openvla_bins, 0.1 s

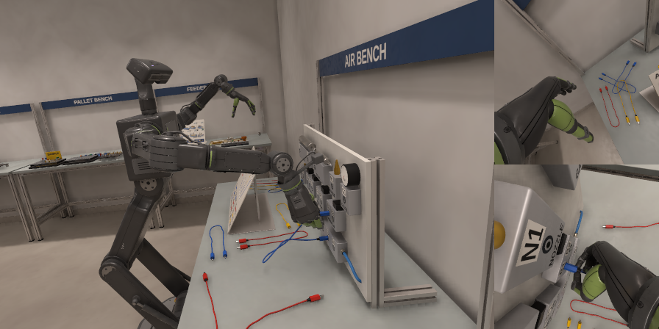R 220 155 880, 57 40 72, 10 83 -54, 0, tips 15 36 106, 18 58 109, 6 44 74, -10 40 66, -22 39 60. L -21 -284 1658, 10 96 25, -99 11 1, 96, tips 15 12 123, 21 -106 124, 4 -106 125, -13 -107 122, -28 -104 102. Base. Camera 554, -11 -96 -25

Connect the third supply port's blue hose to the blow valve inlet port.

123 128 129 128 128 128 1 128 127 128 128 128 128 128 128 128 128 128 128 128 128 128 128 128 128 128 128 128 255 128 128 128 128 128 128 128 128 128 128 128 128 128 128 128 128 128 128
